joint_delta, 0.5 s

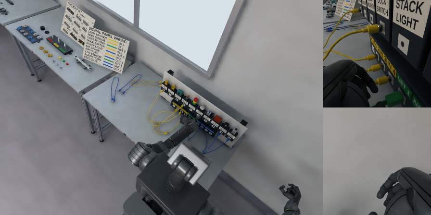R joints -11 55 33 113 84 -43 62, 507 -403 387, 56 79 -26, 82 -58 0, 14, tips 14 21 90, 15 58 92, 5 36 63, -8 34 55, -18 33 50. L joints 32 1 -7 63 -36 -71 116, 663 276 71, 59 -3 -81, 2 -100 5, 8, tips 14 -24 90, 15 -54 91, 5 -36 62, -8 -34 55, -18 -33 50. Torso joints 799. Base. Camera -248 -58 1390, 51 33 -79, 67 -73 13

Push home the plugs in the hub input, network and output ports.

R500500500500501500499500t500499500m500500500r500500500l500500500 L505499500488499506504501t500500501i500499500m500500501r500500501l501500500 B500500500
